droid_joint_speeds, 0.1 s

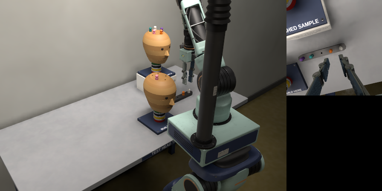R joints 3 38 -31 104 27 47 -56, 466 -217 117, -1 1 -100, 14 -99 -1, 34. Torso joints 341. Base. Camera -661 691 851, 76 -42 -50, -49 -87 -1

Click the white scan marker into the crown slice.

[0.23, 0.36, 0.11, -0.31, 0.13, -0.04, -0.01, 0.76, 0.000, 0.000, 0.000, 0.00]
